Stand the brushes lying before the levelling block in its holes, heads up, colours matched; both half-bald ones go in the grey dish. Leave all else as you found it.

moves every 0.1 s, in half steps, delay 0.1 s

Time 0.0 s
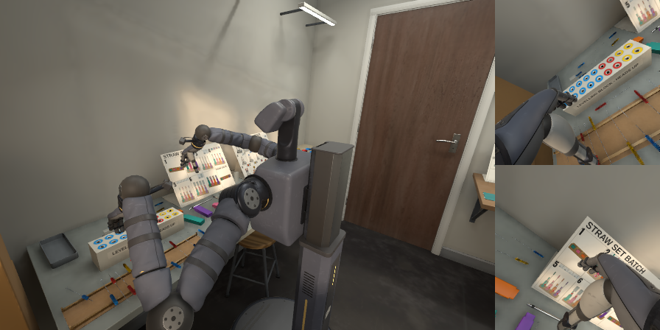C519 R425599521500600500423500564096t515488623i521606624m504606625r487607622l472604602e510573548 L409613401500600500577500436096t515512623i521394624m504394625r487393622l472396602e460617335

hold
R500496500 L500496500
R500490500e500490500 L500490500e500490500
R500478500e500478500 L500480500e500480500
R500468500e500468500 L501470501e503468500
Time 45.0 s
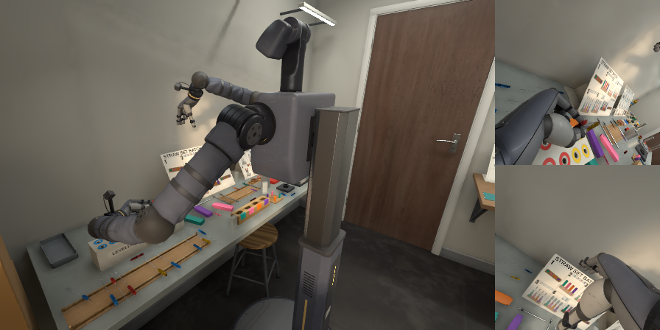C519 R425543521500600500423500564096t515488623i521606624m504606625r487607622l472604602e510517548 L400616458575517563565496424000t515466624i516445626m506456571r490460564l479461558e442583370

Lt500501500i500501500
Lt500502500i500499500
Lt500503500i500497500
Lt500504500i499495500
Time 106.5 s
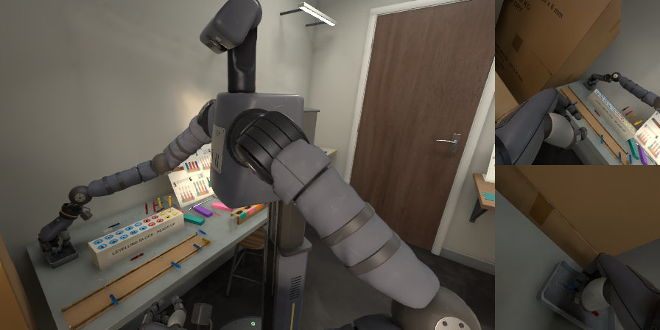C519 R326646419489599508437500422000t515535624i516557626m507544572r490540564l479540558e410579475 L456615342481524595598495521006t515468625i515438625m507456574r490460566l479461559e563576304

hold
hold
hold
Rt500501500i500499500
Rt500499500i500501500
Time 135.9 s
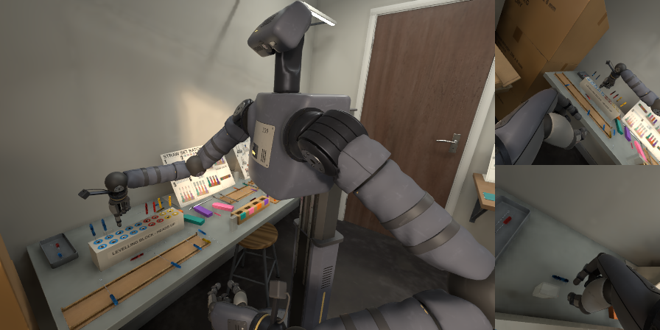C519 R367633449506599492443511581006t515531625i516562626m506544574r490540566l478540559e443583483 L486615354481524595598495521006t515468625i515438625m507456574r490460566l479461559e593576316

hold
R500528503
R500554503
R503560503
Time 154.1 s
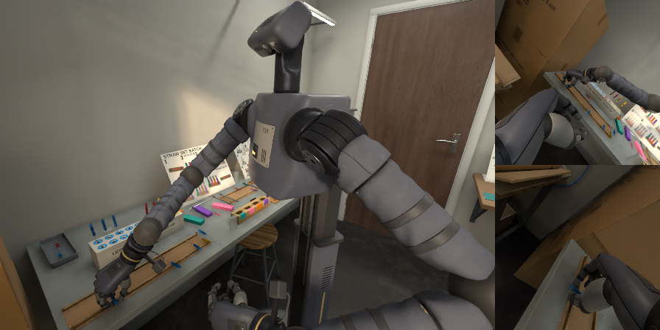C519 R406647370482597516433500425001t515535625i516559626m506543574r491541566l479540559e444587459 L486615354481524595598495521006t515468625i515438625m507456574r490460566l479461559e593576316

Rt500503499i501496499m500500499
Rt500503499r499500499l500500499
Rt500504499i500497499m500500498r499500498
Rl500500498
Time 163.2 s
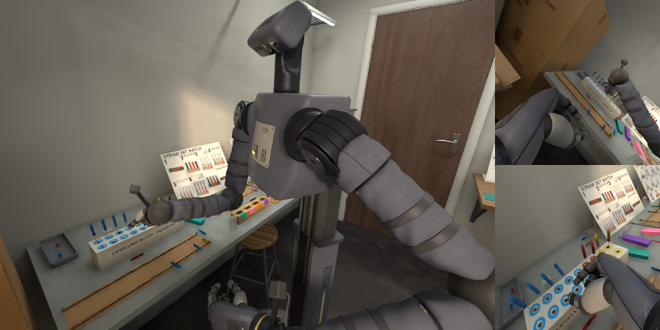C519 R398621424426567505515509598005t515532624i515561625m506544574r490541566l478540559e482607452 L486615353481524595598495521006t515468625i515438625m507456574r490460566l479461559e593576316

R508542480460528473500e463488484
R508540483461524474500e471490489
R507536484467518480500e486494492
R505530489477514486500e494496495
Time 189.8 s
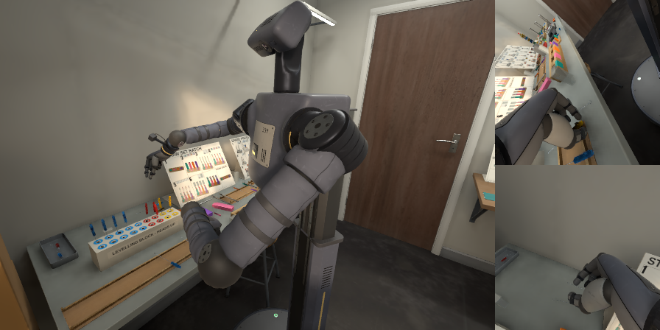C519 R387597488473590467422500563005t515532625i515561625m507543574r490540566l479539559e481548541 L462647439480597514443500418005t515467625i515438625m507456574r490460566l479461559e486587343

Li501505500
Lt500498499i500502499
Lt500498499i500502499m500500499r500500499l500500499
Lt500497499i500503499m500500498
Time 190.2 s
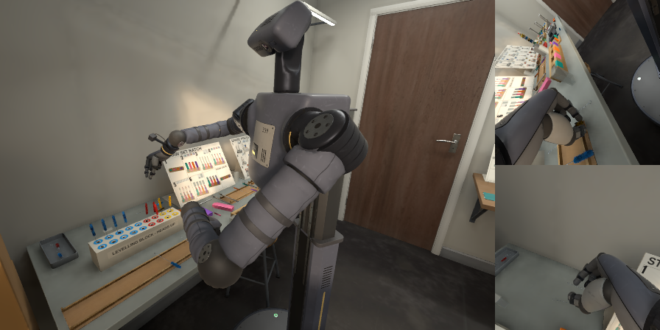C519 R387597488473590467422500563005t515532625i515561625m507543574r490540566l479539559e481548541 L462647439480597514443500418000t515464624i516442625m507456574r490460566l479461559e486587343

Lr500500498l500500498
hold
Lm500500499
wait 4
L500496500
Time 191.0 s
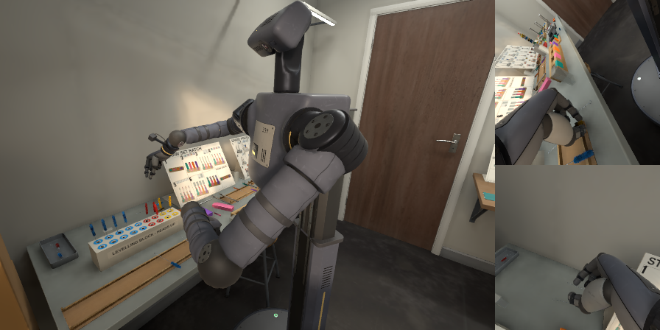C519 R387597488473590467422500563005t515532625i515561625m507543574r490540566l479539559e481548541 L462647439480597514443500418000t515464624i516442625m507456572r490460564l478461557e486587343

L500490500
L500482500
L500474500
L500466500
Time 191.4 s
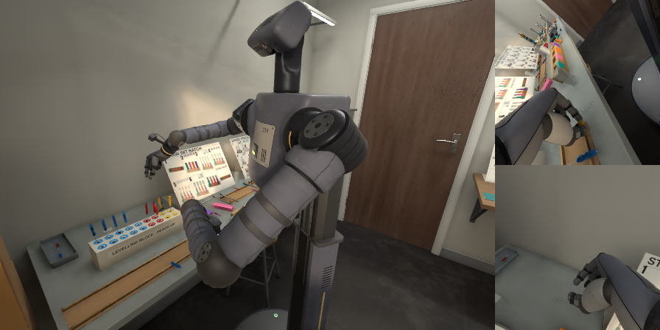C519 R387597488473590467422500563005t515532625i515561625m507543574r490540566l479539559e481548541 L462643439480597514443500418000t515464624i516442625m507456572r490460564l478461557e485586342

L500464500
L500476500
hold
hold
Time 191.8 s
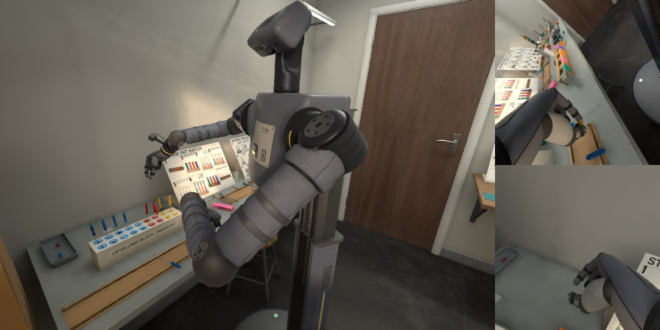C519 R387597488473590467422500563005t515532625i515561625m507543574r490540566l479539559e481548541 L462638439480597514443500418000t515464624i516442625m507456572r490460564l478461557e484585341

hold
L497480500500492489500
L493458504498484479500
L486444509496472469500
L482440510496462460500e479480510
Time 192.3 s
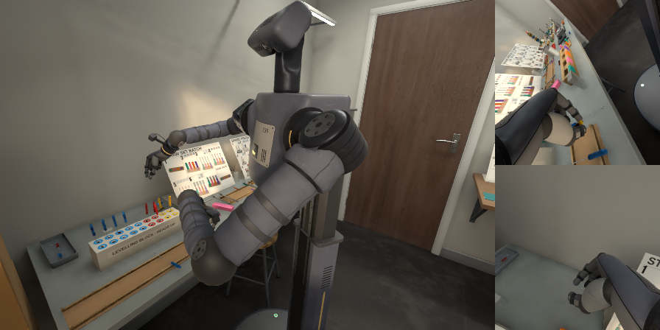C519 R387597488473590467422500563005t515532625i515561625m507543574r490540566l479539559e481548541 L461633439489599512450505414000t515464624i516442625m507456572r490460564l478461557e482583342

L478440512496456458500e469466504
L475442512496454458500e469464501
L475448512496452460500e470462494
L475450512499450463500e479468491
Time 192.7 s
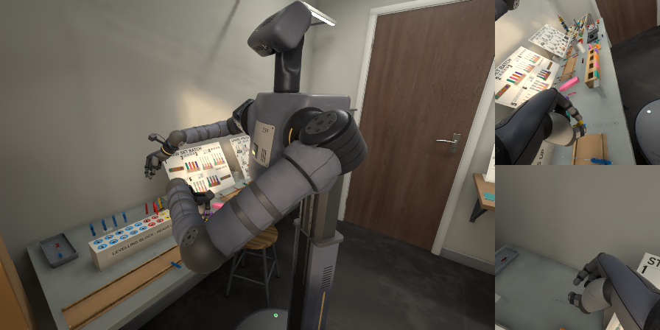C519 R387597488473590467422500563005t515532625i515561625m507543574r490540566l479539559e481548541 L458620442517598510484512402000t515464624i516442625m507456572r490460564l478461557e476576342

L475452512499450466500e487476490
L473452513499448469500e483468486
L472456515501448470500e484470485
L472458515502448474500e491480486
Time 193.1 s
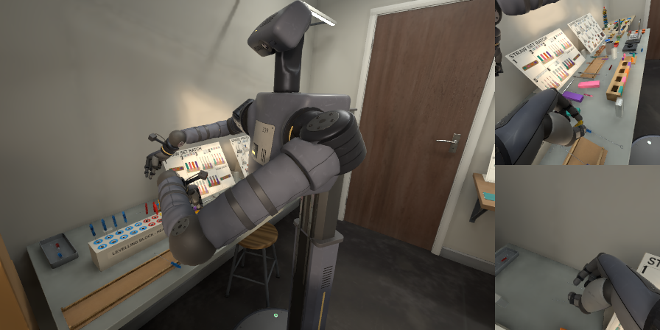C519 R387597488473590467422500563005t515532625i515561625m507543574r490540566l479539559e481548541 L453610445535592519524511404000t515464624i516442625m507456572r490460564l478461557e472569340

L472460515505446477500e497490486
L472460515506446479500
L471462516508446480500
L468464516508446483500
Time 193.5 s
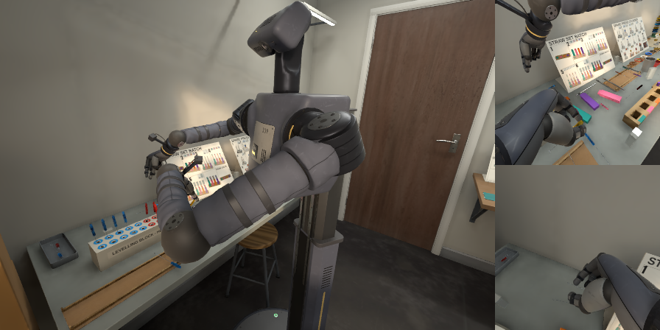C519 R387597488473590467422500563005t515532625i515561625m507543574r490540566l479539559e481548541 L447601449539584537561507421000t515464624i516442625m507456572r490460564l478461557e472567337

L469468518512448484500
L468468519517446485500
L468472519519446488500
L465474519522446491500
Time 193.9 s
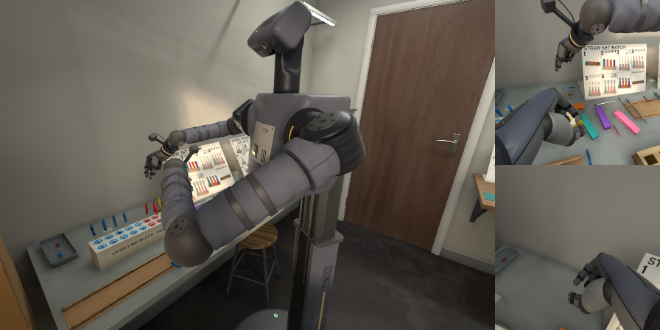C519 R387597488473590467422500563005t515532625i515561625m507543574r490540566l479539559e481548541 L439593454529575559587505451000t515464624i516442625m507456572r490460564l478461557e475573339

L465480519528448491500e532550527
L464484521531448491500e525536526
L462490522535452492500e523534530
L461496524538454492500t501497499e529540536
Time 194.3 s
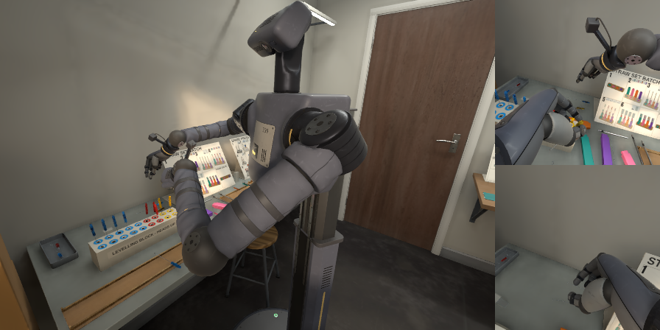C519 R387597488473590467422500563005t515532625i515561625m507543574r490540566l479539559e481548541 L431588459508559580599505487000t515464624i516442625m507456572r490460564l478461557e481582345

L462506522539460493500e535544541
L467512521538468495500e539544543
L476524513528478496500e532532533
L486526509516486498500e520518519
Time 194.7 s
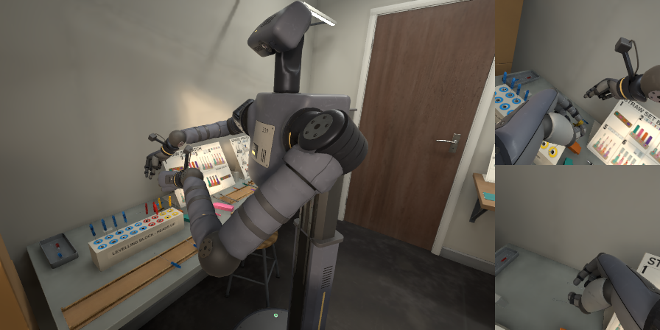C519 R387597488473590467422500563005t515532625i515561625m507543574r490540566l479539559e481548541 L422589464487535593599499514000t515463624i516442625m507456572r490460564l478461557e488590353

L493518502507494498500e510510510
L497508500503498500500e504504504
hold
hold
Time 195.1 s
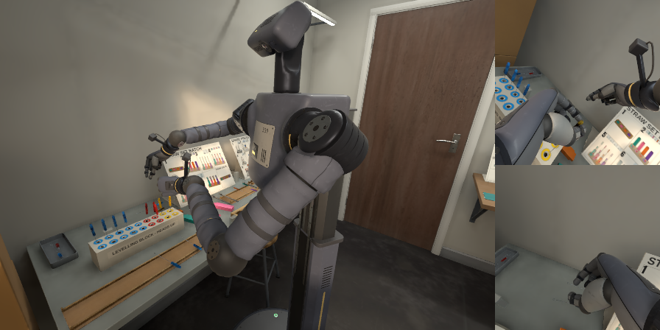C519 R387597488473590467422500563005t515532625i515561625m507543574r490540566l479539559e481548541 L421592465484531594598498518000t515463624i516442625m507456572r490460564l478461557e489591354

L501500501502500504500
L501498501502502507500e500500497
L500500500502502504500
hold
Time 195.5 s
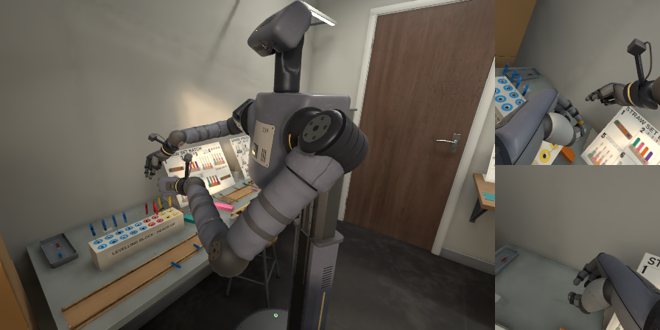C519 R387597488473590467422500563005t515532625i515561625m507543574r490540566l479539559e481548541 L421592465483530594599501517000t515463624i516442625m507456572r490460564l478461557e489591353

hold
hold
L501514499e498498496
L501528499501500501500e497498494
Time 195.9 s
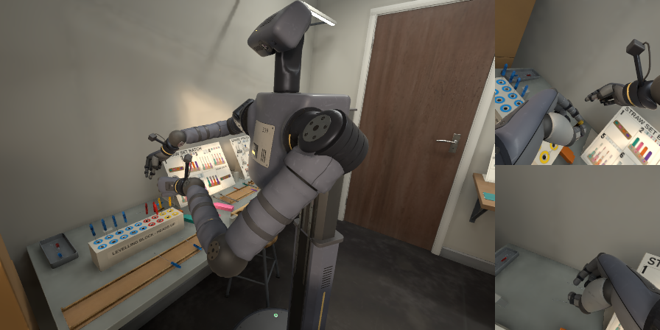C519 R387597488473590467422500563005t515532625i515561625m507543574r490540566l479539559e481548541 L421592465484529594599501517000t515463624i516442625m507456572r490460564l478461557e489591353

L500528500e498498496
L500520500e497498497
L500514500e497498497
L501512499e497498497
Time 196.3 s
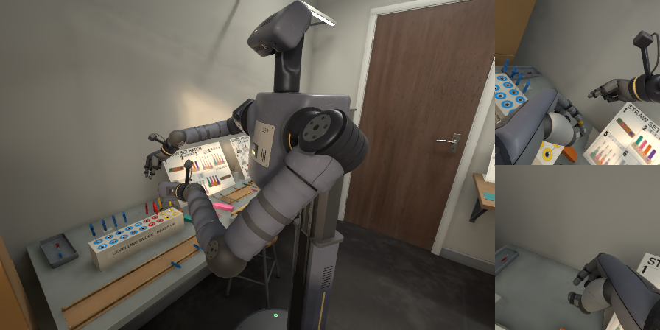C519 R387597488473590467422500563005t515532625i515561625m507543574r490540566l479539559e481548541 L421598465483529594599501517000t515463624i516442625m507456572r490460564l478461557e488591352

L501510499
L499510499
L500520500
L500530500
